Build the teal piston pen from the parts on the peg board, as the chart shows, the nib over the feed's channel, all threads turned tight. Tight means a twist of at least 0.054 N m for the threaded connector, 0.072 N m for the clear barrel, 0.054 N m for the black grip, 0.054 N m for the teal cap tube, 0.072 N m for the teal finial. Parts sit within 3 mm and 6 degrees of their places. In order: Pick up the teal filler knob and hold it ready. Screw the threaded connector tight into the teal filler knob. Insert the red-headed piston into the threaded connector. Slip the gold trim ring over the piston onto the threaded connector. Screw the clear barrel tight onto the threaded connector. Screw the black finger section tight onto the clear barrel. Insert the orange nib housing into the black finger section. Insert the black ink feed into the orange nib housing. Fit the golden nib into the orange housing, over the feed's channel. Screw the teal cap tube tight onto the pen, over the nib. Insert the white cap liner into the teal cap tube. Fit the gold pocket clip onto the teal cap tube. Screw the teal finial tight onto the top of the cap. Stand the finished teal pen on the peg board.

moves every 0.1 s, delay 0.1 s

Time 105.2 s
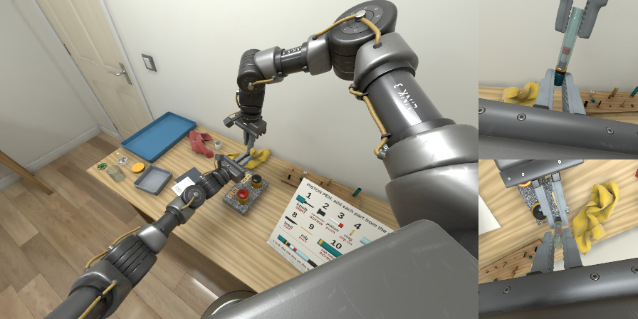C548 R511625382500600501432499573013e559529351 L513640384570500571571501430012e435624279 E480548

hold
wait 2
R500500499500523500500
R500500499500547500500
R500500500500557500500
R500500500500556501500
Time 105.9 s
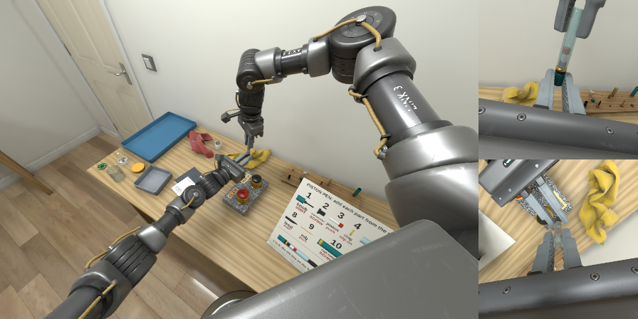C548 R511625382500600501470499595013e560531352 L513640383570500571571501430012e435624279 E480548

R500500500500556501500
R500500499500557500500e501505501
R500500499500557500500e500500500
R500500499500557500500
R500500499500556500500e500501500
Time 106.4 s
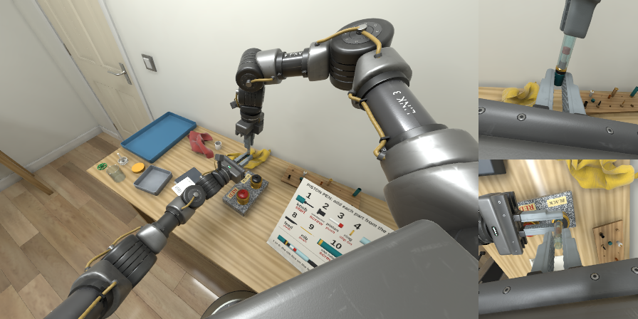C548 R511626382500600501567499574013e561536353 L513640383571500571571501429012e435624279 E480548

R501500500500557501500e499499500
R500500500500557501500e499499500
R500500499499558500500e499501500
R500500499499557500500e498500500
R500500499500556500500e500500500
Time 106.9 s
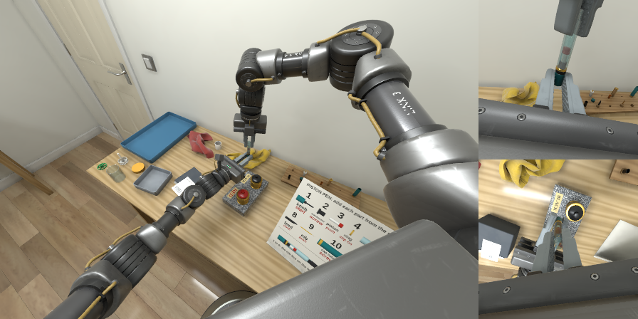C548 R511625382500600501595500469013e561536353 L513640383571500571571501429012e435624279 E480548

R500500500500557500500e498499500
R501500500500557500500e500500500
R501499500500558500500e500500500
R500500499500557500500e500500500
R500500499500557501500e499499500
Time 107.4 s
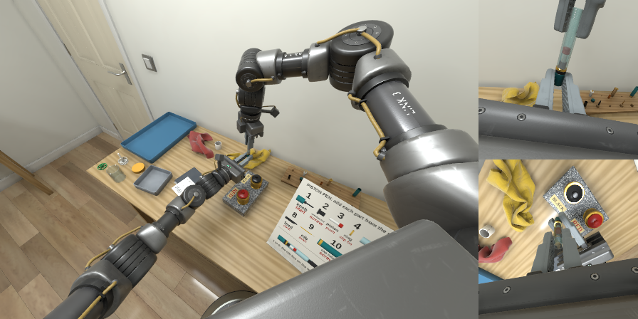C548 R511626382500600501521501402013e561536353 L513640383571500571571501429012e435623279 E480548

R500500499500557501500e500500500
R500500500499558501500e499500500
R500500500499557500500e499501500
R500499500500557500500e499500500
R500500500500558500500
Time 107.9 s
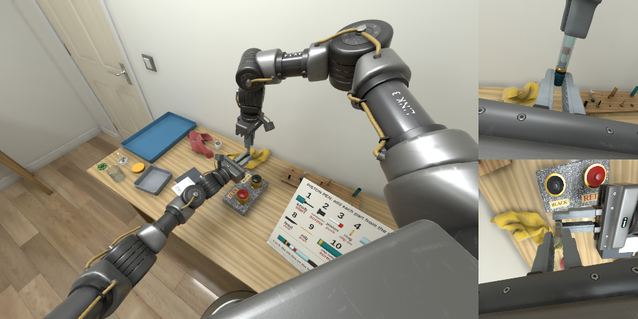C548 R511626382500600501433501426013e561536353 L513640384571500571571501429012e435623279 E480548

R500500500500557501500e503506501
R500500500500553501500
R500499500500534500500
R500500500500513500500
R500500499
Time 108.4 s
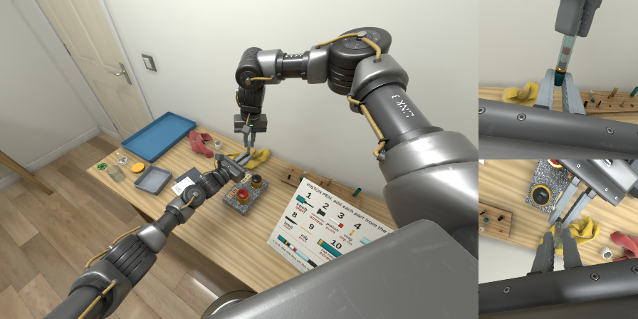C548 R511625382500600500400500498013e562539353 L513640384571500571571500429012e435623279 E480548

hold
R500499499500500500510
R500500500500500500509
hold
hold
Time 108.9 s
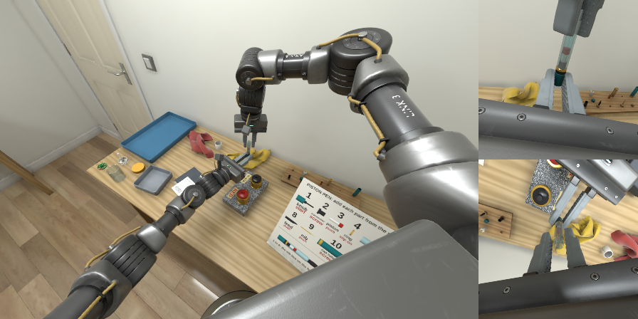C548 R511626382500600501400500498022e562539353 L512640384570500571571500430012e435624279 E480548

hold
hold
R500499499500477499500
R500499499500454499500
R500500500500444500500e497488498
R500500500500444500500
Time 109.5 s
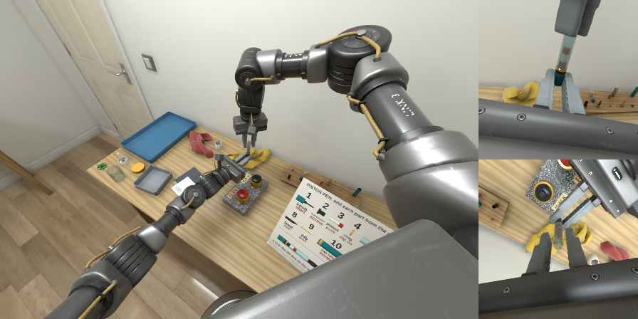C548 R511625382500600501410501457022e561536353 L513640384570500571571500430012e435624279 E480548

R500499500500444500500
R500499500500443500500
R500500500500444499500e494488497
R499500500500444499500
R499500499500443500500e497495499
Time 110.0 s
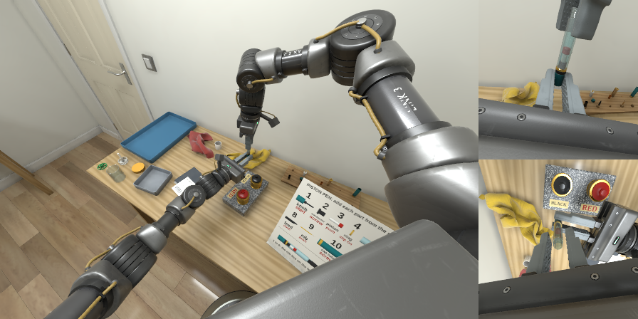C548 R511626382500600501481501402022e559532352 L513640384570500571571500430012e435624279 E480548

R500499499500444500500
R501500500500444500500e501500500
R501498500500447500500
R500488500500467500500
R501477500501487500503
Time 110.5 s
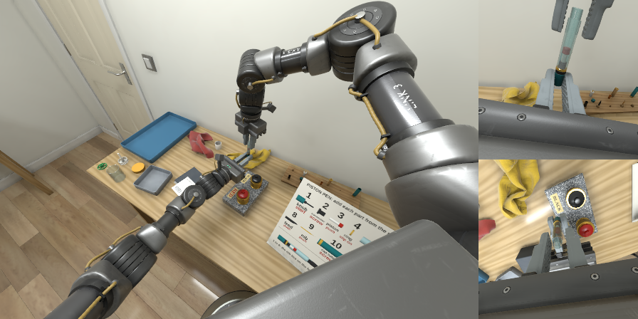C548 R511625382500600500574500433022e559529351 L513640384570500571571500430012e435624279 E480548

R511479500501493500500e513489497
R523489501500489500500e523498499
R533499503499485500500e528501499
R538505504499483500500e531501498
R539509504500482500500e533508499
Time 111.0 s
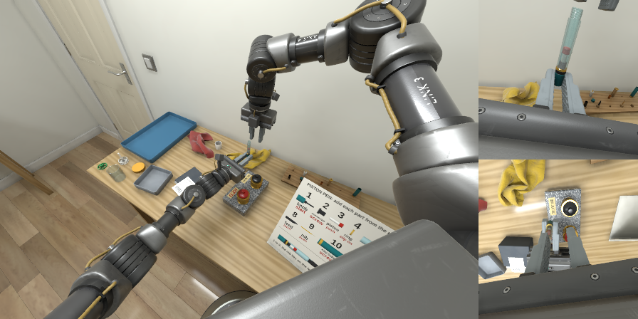C548 R522618383500600500590500457025e571525350 L513640384570500571571500430012e435624279 E480548

R537510503500481500500e532509498
R534512502500481499500e526509498
R531515502500481499500e524512498
R529520502500482500500e523519499
R528525502500482500500e522522499
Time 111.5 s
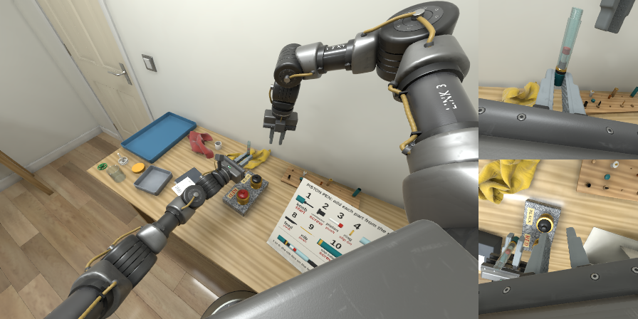C548 R538624384500600500599500487025e583530349 L513640384570500571571500430012e435624279 E480548

R525529502500481500500e519523499
R521532502500481500500
R518533501500482500500
R516533501500481500500e509525500
R517535501500481500500
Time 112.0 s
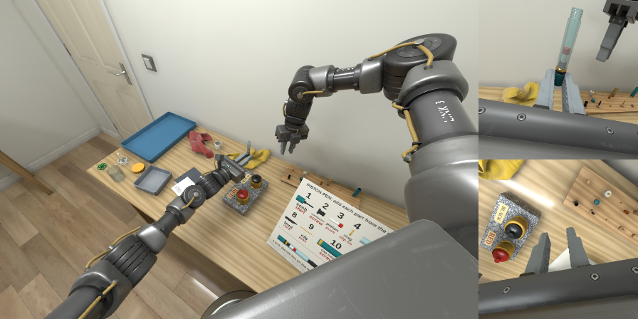C548 R552642385500600500597500524025e592544348 L513640384570500571571500430012e435624279 E480548

R518537501500482500500
R517538501501482500500e506526499
R514537500501481500500e504526500
R512537500500481500500e498524501
R508536500500482500500
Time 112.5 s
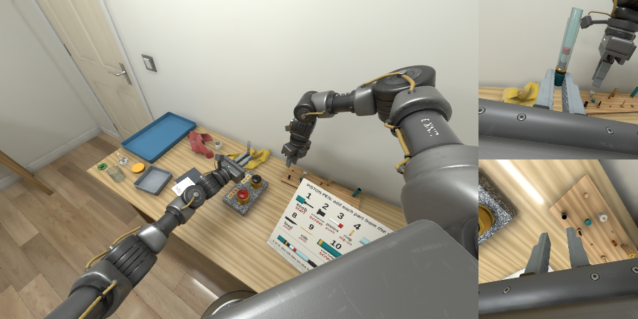C548 R560660385500600500585500553025e594555348 L513640384570500571571500430012e435624279 E480548

R504532501501484500500
R502527500501487500500e497522499
R501515500500492500500
hold
R499499500
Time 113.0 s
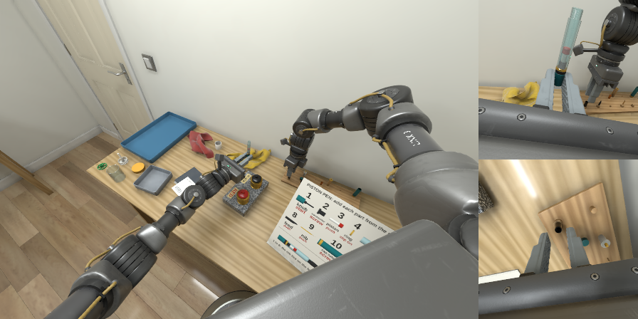C548 R563675386500600499568500574025e591566348 L513640384570500571571500430012e435624279 E480548

hold
hold
hold
R500509501
R500518501
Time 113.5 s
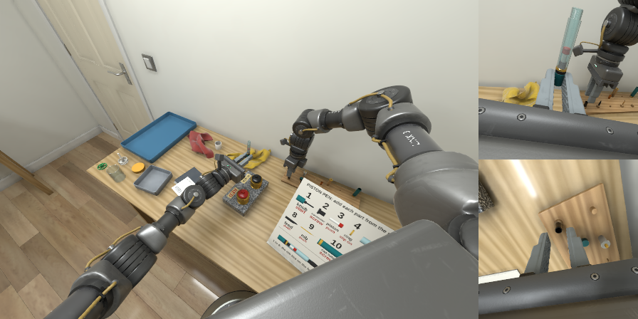C548 R563675386500600500568500573025e591567348 L513640384570500571571500430012e435624279 E480548

R500519500
R500514500
R500507500
R500502499
hold
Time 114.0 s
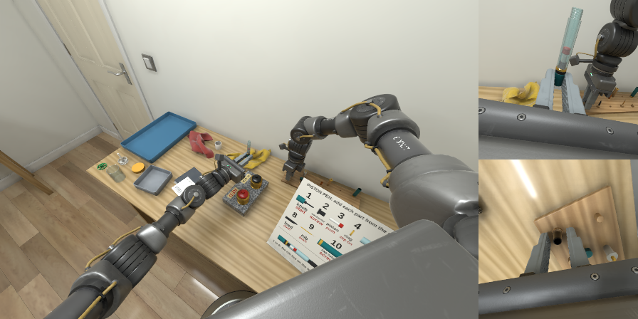C548 R563683386500600500568500573025e589571348 L513640384570500571571500430012e435624279 E480548

R500500500500500500475
hold
hold
hold
R500499499
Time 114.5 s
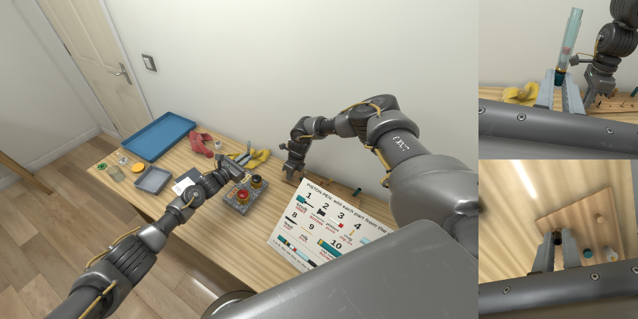C548 R563683386500600500568500573011e588571348 L513640384570500571571500430012e435624279 E480548

hold
hold
hold
R500487500
R500473500
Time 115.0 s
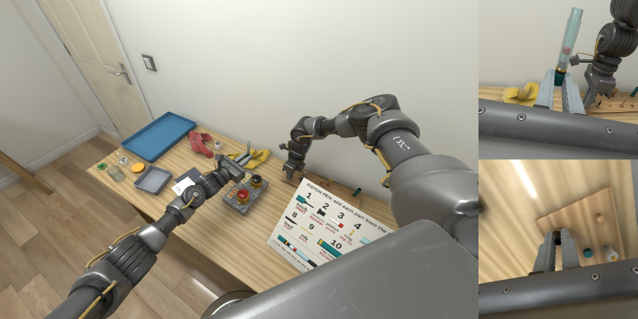C548 R563681386500600500568500574010e589570348 L513640384570500571571500430012e435624279 E480548

R499460500
R498453499500499500500
R495454499500494500500
R491459499499488500500
R487463499499484500500
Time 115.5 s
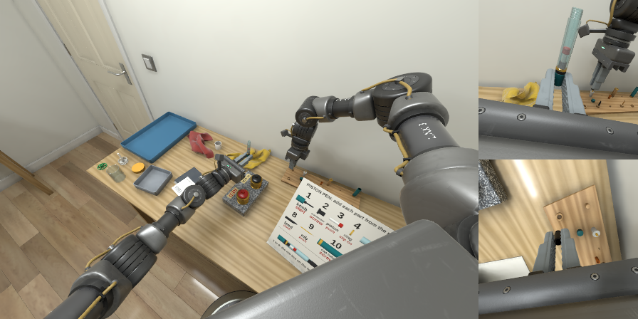C548 R561659386500600500561500579010e595555348 L513640384570500571571501430012e435624279 E480548

R486463500500482500500
R485463499500482500500
R484463498499482500500
R484464498500482500500e490475501
R484466498500482500500e491475500
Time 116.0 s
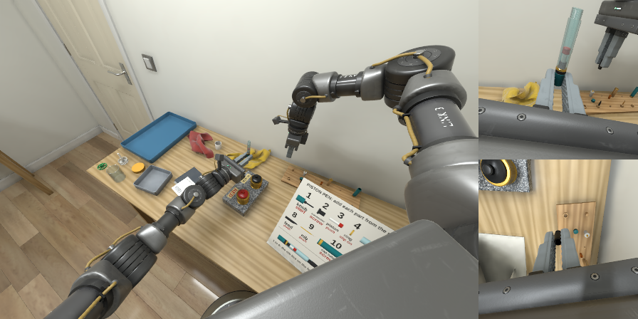C548 R553641385500600500534500594010e594545348 L513640384570500571571500430012e435624279 E480548

R484467498500482500500e489476500
R483466498499481500500
R480468498500482500500
R477471498500482500500
R474476498500482500500
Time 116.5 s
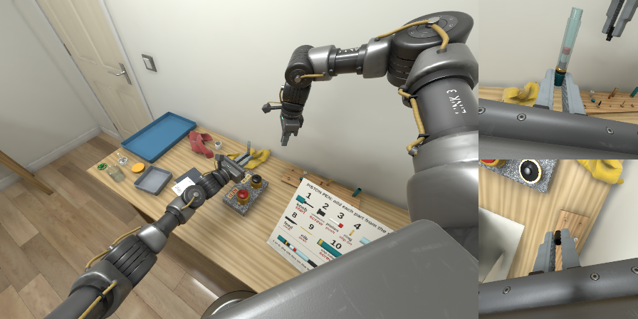C548 R543622384500600500498500600010e587530348 L513640384570500571571500430012e435624279 E480548

R471480498500482500500
R469483498500482500500
R467486497499482500500
R464489497500482500500
R463491497500482500500
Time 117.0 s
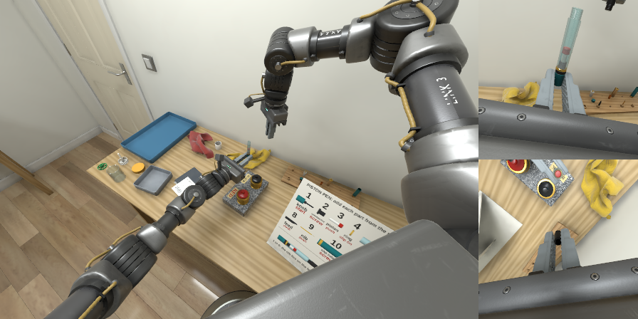C548 R526613383500600500464500593010e573524349 L513640384570500571571500430012e435624279 E480548

R463493497500482500500
R466496497500482500500
R477505498500484501500
R488513499500486501500
R497511500500488500500
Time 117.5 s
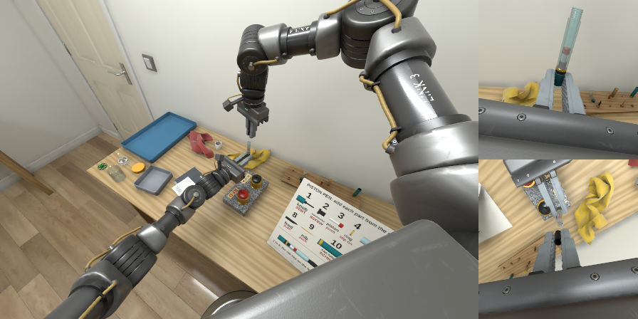C548 R512614382500600500438500578010e560524350 L513640384570500571571500430012e436624279 E480548

R500504501500489500500
R500500500500493500500
hold
hold
hold
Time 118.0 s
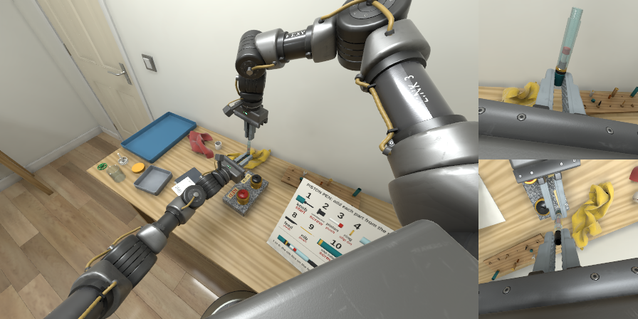C548 R511615382500600500430500571010e559524350 L513640384570500571571500430012e435624279 E480548

R500502500501493500500
R500504499502486500500
R500504499501483500500
R499503499500483500500
R499503500500483500500
